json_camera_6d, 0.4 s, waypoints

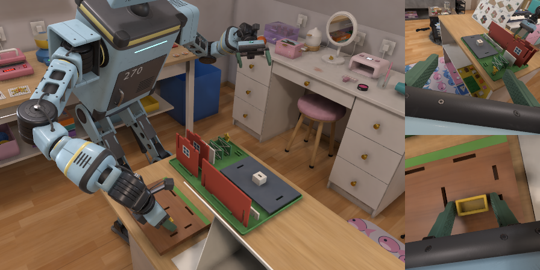R -107 247 963, 37 54 75, 61 47 -64, 58. L 218 -297 1366, 8 80 -59, -100 8 -3, 110. Base. Camera 1551, 4 -82 -57
{"right": {"position": [-0.107, 0.247, 0.963], "rotation": [0.701, -0.696, 0.157, 0.609, 0.470, -0.639], "gripper": 0.058}, "left": {"position": [0.218, -0.297, 1.366], "rotation": [-0.027, -0.594, -0.804, -0.996, 0.081, -0.026], "gripper": 0.110}, "base": [0.000, 0.000, 0.000]}

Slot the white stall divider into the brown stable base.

{"right": {"position": [-0.104, 0.221, 0.946], "rotation": [0.710, -0.688, 0.151, 0.598, 0.476, -0.645], "gripper": 0.058}, "left": {"position": [0.218, -0.297, 1.366], "rotation": [-0.028, -0.594, -0.804, -0.996, 0.081, -0.025], "gripper": 0.110}, "base": [0.000, 0.000, 0.000]}
